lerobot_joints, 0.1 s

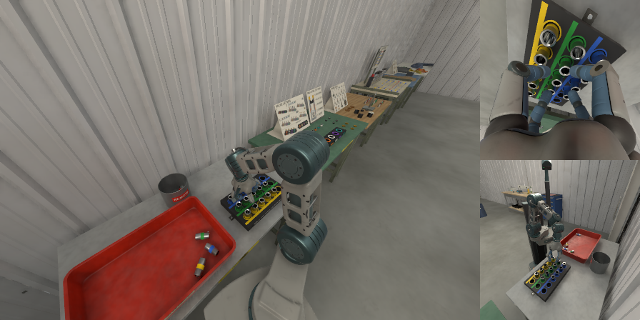R joints 52 -76 7 126 23 43 6, 482 -108 929, 13 -26 -96, 99 3 13, 54, tips 0 -36 158, 37 0 158, 0 36 157, -36 0 157. Torso joints 577. Base. Camera 19 129 1561, 72 -31 -63, -39 -92 0
{"j1.pos": 52.4, "j2.pos": -75.7, "j3.pos": 7.4, "j4.pos": 125.7, "j5.pos": 23.4, "j6.pos": 43.2, "j7.pos": 6.1, "grip.pos": 33, "thumb_x.pos": 0.0, "thumb_y.pos": -36.3, "thumb_z.pos": 157.6, "index_x.pos": 36.9, "index_y.pos": 0.0, "index_z.pos": 157.8, "middle_x.pos": 0.0, "middle_y.pos": 36.3, "middle_z.pos": 157.4, "ring_x.pos": -36.0, "ring_y.pos": 0.0, "ring_z.pos": 157.2, "t1.pos": 577.4, "forward.pos": 0.0, "left.pos": 0.0, "turn_left.pos": 0.0}

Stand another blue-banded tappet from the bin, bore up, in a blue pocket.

{"j1.pos": 48.4, "j2.pos": -79.9, "j3.pos": 4.4, "j4.pos": 127.9, "j5.pos": 21.1, "j6.pos": 47.3, "j7.pos": 8.6, "grip.pos": 33, "thumb_x.pos": 0.0, "thumb_y.pos": -36.2, "thumb_z.pos": 157.6, "index_x.pos": 37.2, "index_y.pos": 0.0, "index_z.pos": 157.9, "middle_x.pos": 0.0, "middle_y.pos": 36.4, "middle_z.pos": 157.4, "ring_x.pos": -35.7, "ring_y.pos": 0.0, "ring_z.pos": 157.9, "t1.pos": 577.4, "forward.pos": 0.2, "left.pos": 0.0, "turn_left.pos": 0.0}
